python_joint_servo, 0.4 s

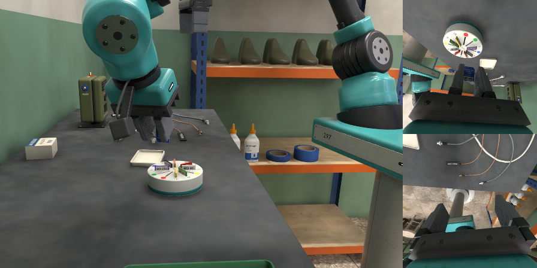R joints -9 17 111 -23 58 23, 532 -283 1078, 0 0 -100, 0 -100 0, 94. L joints -11 61 60 7 79 -116, 717 78 905, -35 -37 -86, 77 -63 -4, 24. Camera 843 623 1046, -34 -90 -26, -94 35 2
right.servo_j([-0.165, 0.289, 1.935, -0.409, 1.017, 0.399])
right.gripper.move(0.094)
left.servo_j([-0.195, 1.058, 1.047, 0.117, 1.378, -2.030])
left.gripper.move(0.024)

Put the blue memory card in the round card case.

left.servo_j([-0.182, 1.085, 1.061, 0.101, 1.336, -2.120])
left.gripper.move(0.022)
